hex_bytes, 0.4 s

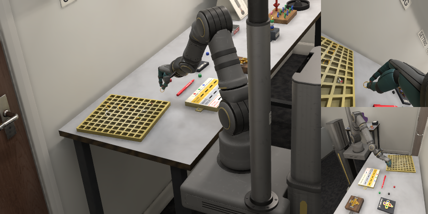R -93 922 1756, -26 94 21, -46 -31 83, 0, tips 13 30 105, 14 46 106, 5 37 61. Base. Camera 1844, -5 50 86, 99 11 0

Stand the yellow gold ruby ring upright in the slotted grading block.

72173B79D77388C726FF1800800800800800800800800800800800800
